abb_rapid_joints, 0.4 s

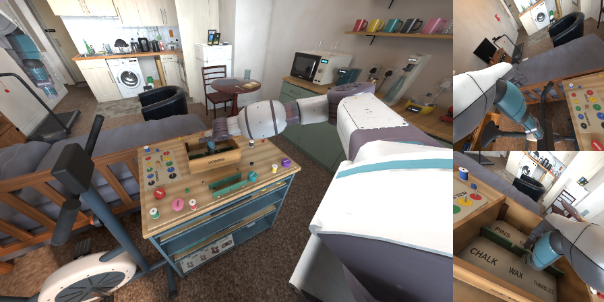R joints 106 76 -103 109 37 -55 81, 704 -493 61, 7 -2 -100, 90 -42 8, 14, tips 22 41 153, 30 75 154, 5 75 154. L joints 109 11 -47 83 41 -109 47, 832 -41 491, 0 0 -100, -100 0 0, 119, tips 22 14 152, 30 -130 154, 6 -130 154. Torso joints 471. Camera 180 -62 621, 52 -56 -64, -73 -68 0
T_ROB_R: MoveAbsJ [105.5,75.7,-102.9,108.7,37.2,-55.5,80.8], vmax, fine, tool0;
T_ROB_R: g_MoveTo 13.6;
T_ROB_R: Set_thumb [21.8,40.9,152.8];
T_ROB_R: Set_index [30.3,75.0,154.4];
T_ROB_R: Set_middle [5.4,74.8,154.3];
T_ROB_L: MoveAbsJ [108.6,10.9,-47.3,82.8,41.4,-108.6,47.0], vmax, fine, tool0;
T_ROB_L: g_MoveTo 119.0;
T_ROB_L: Set_thumb [21.5,13.5,151.9];
T_ROB_L: Set_index [29.9,-129.6,153.6];
T_ROB_L: Set_middle [5.8,-130.1,154.5];
Set_torso [470.7];

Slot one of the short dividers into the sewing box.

T_ROB_R: MoveAbsJ [111.3,80.9,-100.8,116.2,43.5,-61.4,75.4], vmax, fine, tool0;
T_ROB_R: g_MoveTo 14.0;
T_ROB_R: Set_thumb [21.8,40.0,152.8];
T_ROB_R: Set_index [30.3,76.0,154.4];
T_ROB_R: Set_middle [5.5,75.6,154.2];
T_ROB_L: MoveAbsJ [108.5,10.9,-47.4,82.9,41.4,-108.6,47.1], vmax, fine, tool0;
